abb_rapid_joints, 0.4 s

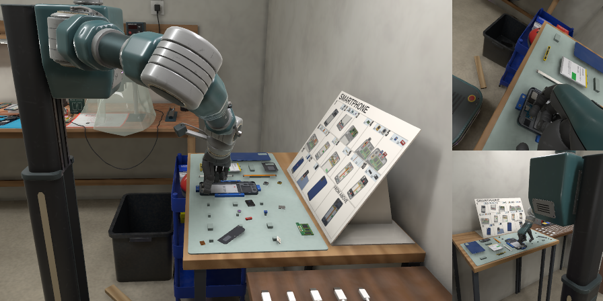R joints 86 51 -123 120 89 -36 -23, 336 -84 869, -15 -15 -98, 4 99 -16, 25, tips 16 18 108, 16 74 109, 6 44 74, -10 40 66, -22 39 60. Torso joints 764. Base. Camera 308 -979 1306, 9 94 -33, 100 -8 2
MoveAbsJ [86.2,50.7,-123.1,119.6,88.9,-36.2,-23.0], vmax, fine, tool0;
g_MoveTo 25.3;
Set_thumb [16.3,18.5,108.0];
Set_index [16.3,73.8,109.4];
Set_middle [6.3,43.7,74.0];
Set_ring [-9.5,40.2,65.6];
Set_little [-21.6,39.0,59.8];
Set_torso [764.3];
Set_base [0.0,0.0,0.0];

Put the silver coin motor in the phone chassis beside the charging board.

MoveAbsJ [80.9,54.0,-112.0,110.0,107.6,-50.7,-61.9], vmax, fine, tool0;
g_MoveTo 9.3;
Set_thumb [17.5,29.4,106.4];
Set_index [17.9,63.7,107.6];
Set_middle [6.3,43.5,73.5];
Set_little [-21.5,39.1,59.9];
Set_torso [766.0];
Set_base [0.0,-0.1,0.0];
